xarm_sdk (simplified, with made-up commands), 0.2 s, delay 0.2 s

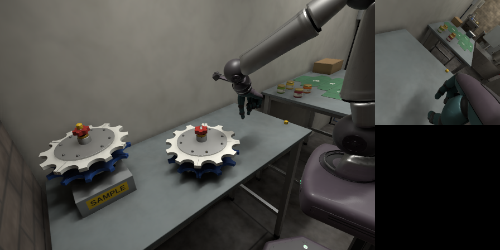R 417 -102 996, 0 0 -100, -13 -99 0, 15, tips 15 26 124, 15 68 125, 6 44 74, -10 40 65, -22 39 59. Base. Camera 128 619 1374, 57 -67 -48, -79 -61 -8
arm.set_servo_cartesian([416.6, -102.1, 996.1, -179.9, -0.2, -7.7])
arm.set_gripper_position(134)
arm.move_thumb(15.0, 25.6, 124.2)
arm.move_index(15.0, 67.9, 125.4)
arm.move_middle(6.3, 43.6, 73.8)
arm.move_ring(-9.9, 40.0, 65.3)
arm.move_little(-21.5, 39.1, 59.0)
base.move(0.0, 0.0, 0.0)

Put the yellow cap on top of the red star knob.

arm.set_servo_cartesian([372.9, -211.7, 959.7, -180.1, -0.1, -5.2])
arm.set_gripper_position(138)
arm.move_thumb(14.6, 24.5, 124.8)
arm.move_index(14.7, 68.5, 125.4)
arm.move_middle(6.0, 43.6, 74.5)
arm.move_ring(-9.9, 39.9, 66.1)
arm.move_little(-21.6, 39.2, 59.4)
